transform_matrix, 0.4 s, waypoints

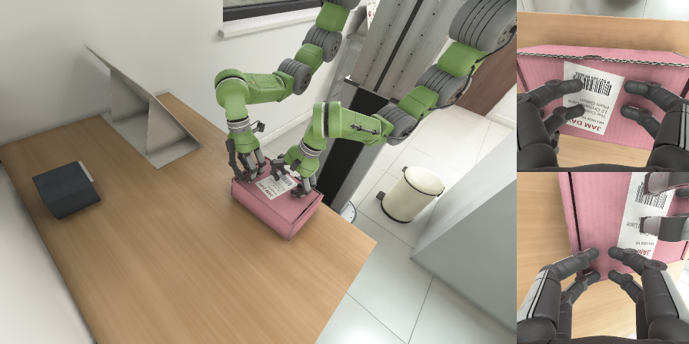R 577 -85 96, 0 35 -94, -2 94 35, 10, tips 18 -12 145, 18 15 146, -18 15 147, -18 -11 145. L 506 10 81, 6 -17 -98, -2 99 -17, 46, tips 18 31 130, 18 -31 131, -18 -31 131, -18 31 131. Base. Camera 963 217 619, -57 -40 -72, -66 74 11
right matrix: -1.000 -0.016 0.001 0.577 -0.015 0.938 0.347 -0.085 -0.006 0.347 -0.938 0.096; gripper: 0.010; thumb: 0.018 -0.012 0.145; index: 0.018 0.015 0.146; middle: -0.018 0.015 0.147; ring: -0.018 -0.011 0.145
left matrix: -0.998 -0.017 0.057 0.506 -0.026 0.986 -0.168 0.010 -0.053 -0.169 -0.984 0.081; gripper: 0.046; thumb: 0.018 0.031 0.130; index: 0.018 -0.031 0.131; middle: -0.018 -0.031 0.131; ring: -0.018 0.031 0.131
base: 0.000 0.000 0.000

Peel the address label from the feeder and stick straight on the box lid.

right matrix: -1.000 -0.015 -0.001 0.577 -0.014 0.938 0.345 -0.086 -0.004 0.345 -0.939 0.096; gripper: 0.021; thumb: 0.018 -0.022 0.148; index: 0.018 0.015 0.147; ring: -0.018 -0.019 0.148
left matrix: -0.998 -0.017 0.056 0.507 -0.026 0.985 -0.168 0.010 -0.052 -0.169 -0.984 0.080; thumb: 0.019 0.031 0.131; middle: -0.018 -0.030 0.131
